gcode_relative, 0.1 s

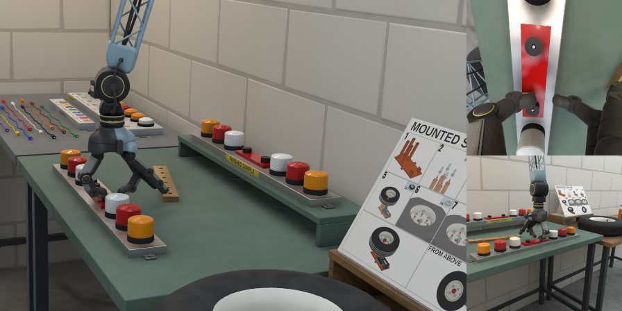R 492 43 885, 1 -1 -100, 97 -25 1, 27, tips 0 -26 158, 30 122 159, 0 24 160, -30 125 157. Camera -478 -1518 1448, 64 73 -24, 76 -65 5

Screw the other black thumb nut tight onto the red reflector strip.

G91 G1 X-6.6 Y1.2 Z0.5 A-0.6 B-1.7 C1.0 S26.2
